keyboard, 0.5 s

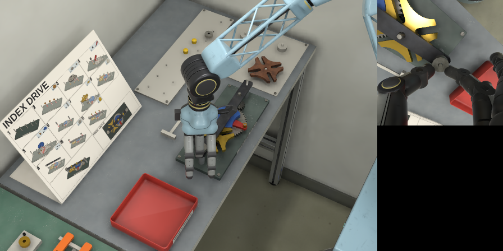R 28 1288 975, -1 100 -2, 8 -2 -100, 16, tips 0 -21 176, 30 95 176, 0 18 177, -30 94 176. Base. Camera 1371, 0 78 63, 100 0 0

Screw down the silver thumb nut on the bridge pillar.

> d11 r2 q1 l1 x6 thumb 0 -14 4 middle 0 18 7
